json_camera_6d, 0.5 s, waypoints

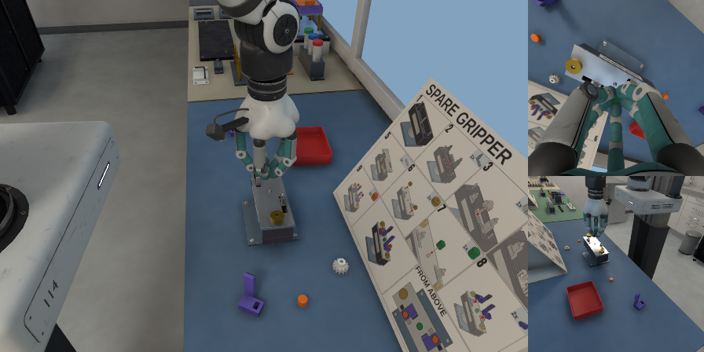R 6 -13 655, 1 77 64, 26 -62 74, 9, tips 0 -12 146, 12 -4 147, 7 11 147, -7 10 147, -11 -4 146. Camera 548, 0 -77 -64
{"arm": {"position": [0.006, -0.013, 0.655], "rotation": [-0.965, -0.163, 0.206, 0.263, -0.619, 0.740], "gripper": 0.009, "thumb": [0.000, -0.012, 0.146], "index": [0.012, -0.004, 0.147], "middle": [0.007, 0.011, 0.147], "ring": [-0.007, 0.010, 0.147], "little": [-0.011, -0.004, 0.146]}}

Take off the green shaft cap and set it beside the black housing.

{"arm": {"position": [-0.054, 0.030, 0.665], "rotation": [-0.649, -0.488, 0.584, 0.761, -0.418, 0.496], "gripper": 0.000, "thumb": [0.000, -0.002, 0.140], "index": [-0.004, 0.004, 0.136], "middle": [-0.001, -0.005, 0.136], "ring": [0.003, -0.003, 0.137], "little": [0.002, 0.001, 0.137]}}
